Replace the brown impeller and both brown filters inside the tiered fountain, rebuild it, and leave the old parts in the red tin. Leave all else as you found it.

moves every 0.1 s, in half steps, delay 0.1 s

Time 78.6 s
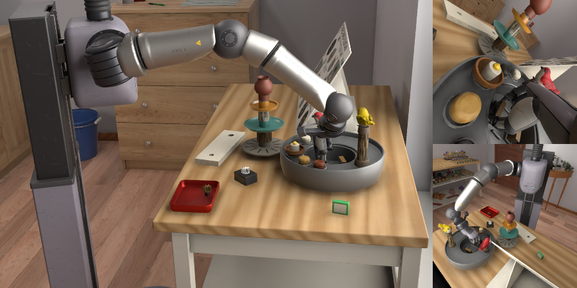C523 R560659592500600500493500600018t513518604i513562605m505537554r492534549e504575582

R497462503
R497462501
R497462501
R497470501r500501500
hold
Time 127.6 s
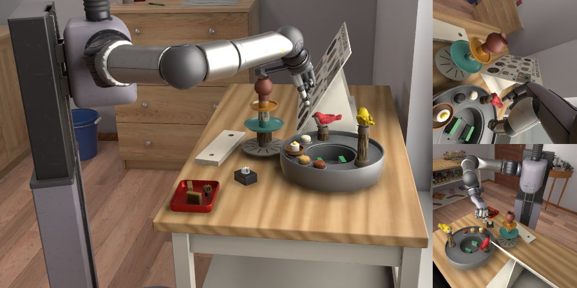C523 R552619600529596498519496598026t512512604i513566605m505537562r491534555e480575529

R419442584511540522500e505464515
R423466600513542522500e517466526
R429484607513542522500e529466540
R434494605513538520500
R447498589510532517500
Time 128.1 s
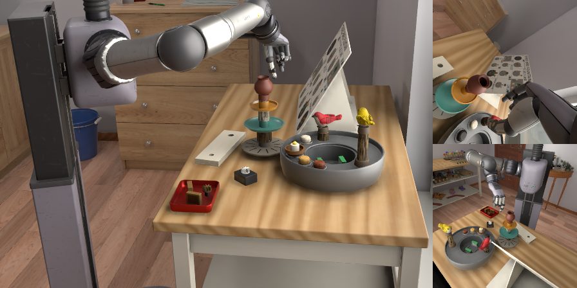C523 R533605617513599498547495588026t512512604i513566605m505537562r491534555e481566532

R460500568508524512500
R475500540505516509500
hold
hold
R499498504
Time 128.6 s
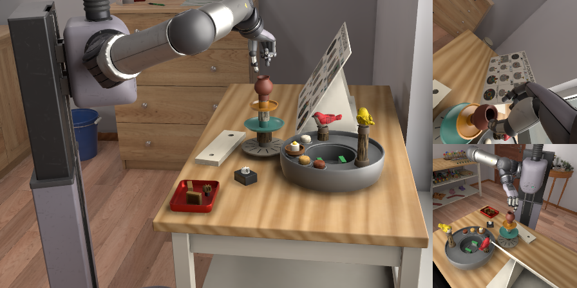C523 R525605629505600502561496579026t512512604i513566605m505537562r491534555e485561539

hold
hold
Ri500501500m500500501
Rt500495501i501507501m499501510r500499504
Rt500487501i502515501m498512529r500501521
Rt501480500i504517500m498531540r498523543
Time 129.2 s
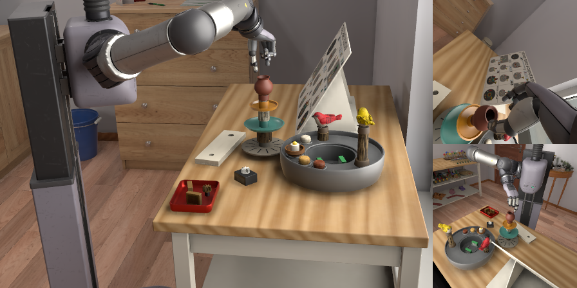C523 R525604630504600502562495578028t512512605i513568606m505536564r491533556e485561539

Rt501482498i504516498m499549532r498546543
Rm500538515r497555525
Rm500524502r500534506
Rm500511499r500517498
Rr501507499
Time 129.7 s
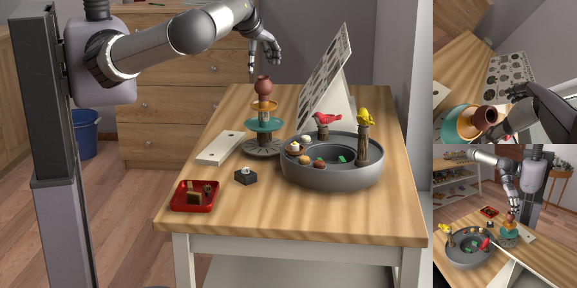C523 R525605630504600502562496578080t513490604i517589604m503583605r489583603e485561539

R497508501t500508501i500492501m500489500r500494499
R497524503t500511501i500488501m500487500r500489500
R497542503t500513501i500487501m500488500
R499558504t500507501i500498500m500502500
R497570503t500502500i500499500m500498500r500498500
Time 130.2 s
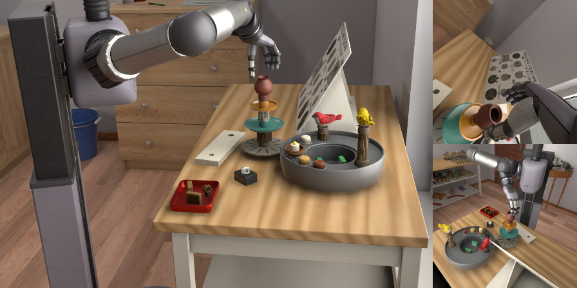C523 R525609630504600502562495578062t513501605i517576606m503576605r489577602e486562539

R497574503t500504500i500499500r500498500e513530501
R497570503t500511500i500493500m500494500
R497562503t499500500i500501500m500499500
R497546501t500507500i500496500m500498500
R497526503t500495500i500501500m500501500
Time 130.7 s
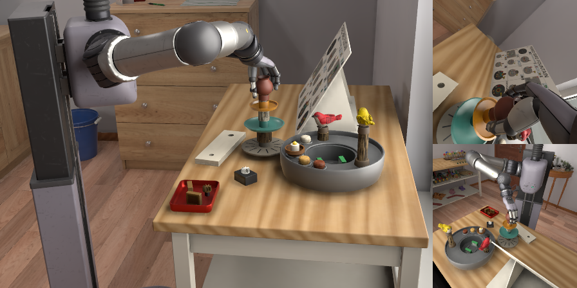C523 R525623630504600502562496578054t513508605i517575606m503574605r489575602e488567540

Rt500497499
hold
R499500502
Rt500499500
hold
hold
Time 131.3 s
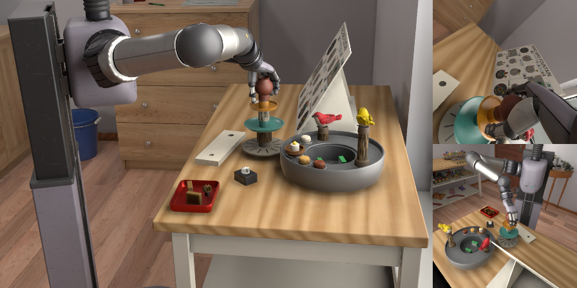C523 R525626630504600502562495578057t513504604i517574606m503574605r489575602e488568540

Rt500506500i500497500m500495500r500496500
Rt500505500
Rt500505500m500495500r500496500
Rt500505500i500497500m500495500r500495500
Ri500497500m500495500r500495500
Rt500504500i500497500m500495500r500495500
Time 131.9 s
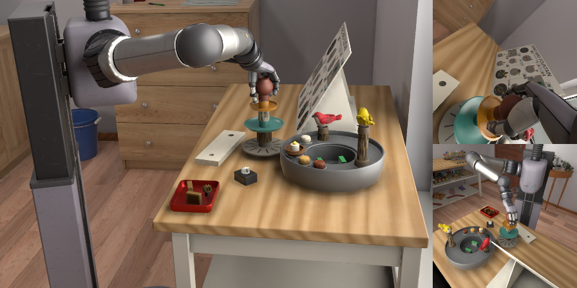C523 R525626630504600502562496578046t513511604i517570606m503568605r489570602e488568540

Rt500504500i500496500m500495500r500495500
Rt500504500i500496500m500495500r500495500
Rt500504500i500495500m500495500r500494500
Rt500504500i500495500m500495500r500494500
Rt500504500i500494500m500495500r500494500
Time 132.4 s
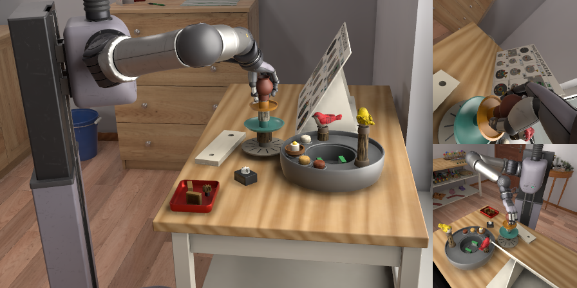C523 R525626630504600502562495578033t513516604i517565606m504560605r489562603e488568540

Rt500504500i500494500m500495500r500494500
Rt500499500i500493500m500499500r500494500
Ri500493500r500494500
Ri500493500r500494500
Rr500494500
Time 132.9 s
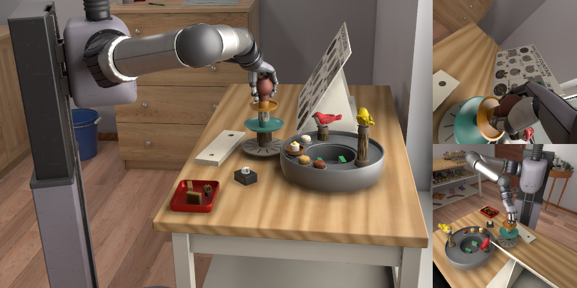C523 R525626630504600502562495578027t513517605i517555606m503558606r489552603e488568540

Rt500509499i500496499m500497499r500498500
Rt501517497i500494498m500495499
Rt502522494i500492496m500494498
Rt501518495i500491497m500494498r500499499
Rt501516496i499489497m500491497r501496498
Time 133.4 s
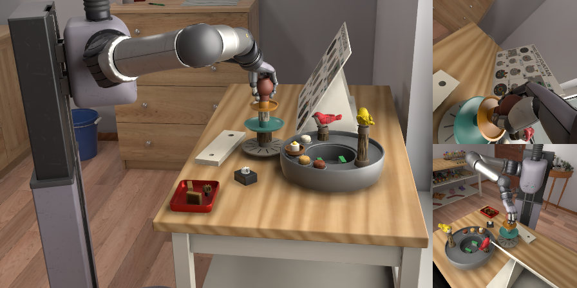C523 R525626630504600502562495578020t513522604i518552605m503557606r489551603e488568540

Rt500515496i499489497m500490497r501495498
hold
Rt500516496
Rt500517495r500497499
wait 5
R497496501
R497492501
R497488501
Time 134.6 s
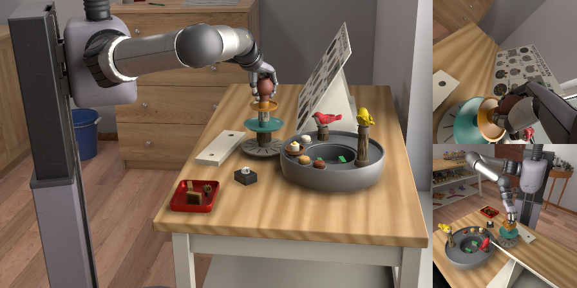C523 R525626630504600503562495578018t514523603i517551605m503556606r489550602e488568540

R499482502
R499480502
R499482504
R497482503
Rt499517495m501491496
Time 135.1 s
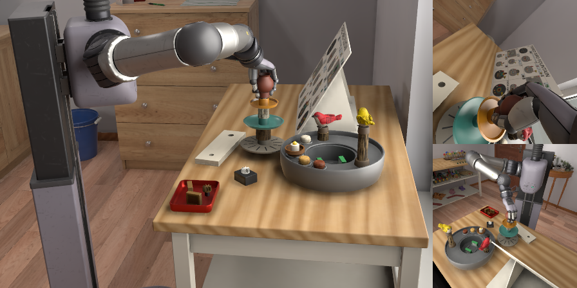C523 R525624630504600502562496578018t514523604i517551605m503556606r489550602e488567540

hold
hold
hold
R497486497500494500500
R494474489500486500500
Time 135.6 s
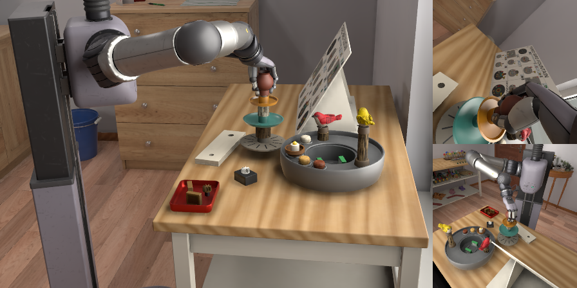C523 R525622630504600502562496578018t513523604i517551605m503556605r489550602e488567540

R489454480501476498500
R485440472501466498500t499517495i500491497r501495498
R482426465501458498500
R482422460501454498500e467510463
R482422460501454498500e473512470
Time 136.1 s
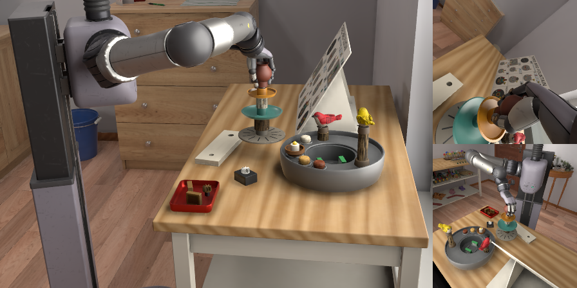C523 R523614626504600504547495588018t513523604i518550605m503556605r489549602e483566534

R482430460501454498500
R482444460500454500500
R482458460501452498500
R482472460501452498500
R482484460501452498500
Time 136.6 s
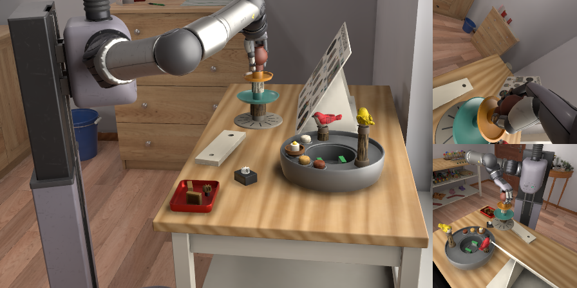C523 R519601617504600506516494599018t513523604i518550605m503556605r489549602e478569529

R480494459501452498500
R482504458500452500500
R482518460500454500500
R485536464500458500500
R486554471500466500500
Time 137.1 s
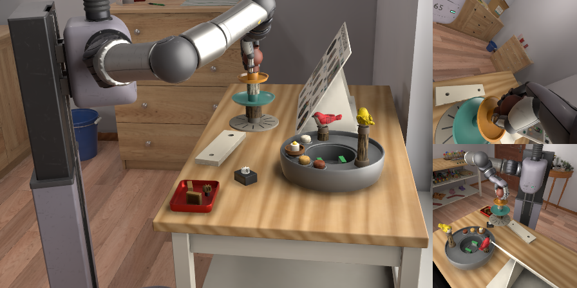C523 R516600609502600507485493599018t513523604i518550605m503556605r489549602e476572526

R489564478500474500500
R493560486500482500500
R495546491501488498500
R495526496i499492498m501490496r501495498
R496510500
